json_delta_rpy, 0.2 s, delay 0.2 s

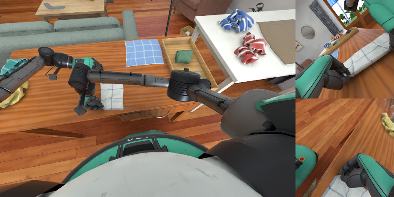R 328 183 799, 0 -36 -93, 0 93 -36, 0, tips 14 43 124, 22 54 126, 4 54 125, -13 53 122, -28 55 110. L 520 186 803, 0 -36 -93, 0 93 -36, 0, tips 16 -42 124, 24 -53 126, 3 -51 125, -13 -54 122, -29 -55 110. Base. Head -10 58. Camera 119 -12 1273, 41 -9 -91, -17 -98 2

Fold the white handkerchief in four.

{"right": {"position": {"x": 0.2, "y": 1.3, "z": 1.8}, "rotation": {"roll": 0.8, "pitch": -0.2, "yaw": 0.1}, "grip": 0.29, "thumb": {"thumb_x": 0.2, "thumb_y": 1.9, "thumb_z": 0.0}, "index": {"index_x": -0.7, "index_y": -0.9, "index_z": 0.0}, "middle": {"middle_x": 0.2, "middle_y": 1.5, "middle_z": 0.8}, "ring": {"ring_x": 0.0, "ring_y": 3.9, "ring_z": -0.5}, "little": {"little_x": 0.8, "little_y": 1.9, "little_z": -0.7}}, "left": {"position": {"x": -0.3, "y": 1.3, "z": 2.1}, "rotation": {"roll": 0.8, "pitch": 0.0, "yaw": 0.0}, "grip": 0.29, "thumb": {"thumb_x": 0.4, "thumb_y": -1.0, "thumb_z": 0.4}, "index": {"index_x": -0.7, "index_y": -0.6, "index_z": -0.1}, "ring": {"ring_x": 0.2, "ring_y": -1.0, "ring_z": -0.4}, "little": {"little_x": 0.0, "little_y": -1.6, "little_z": -0.3}}}
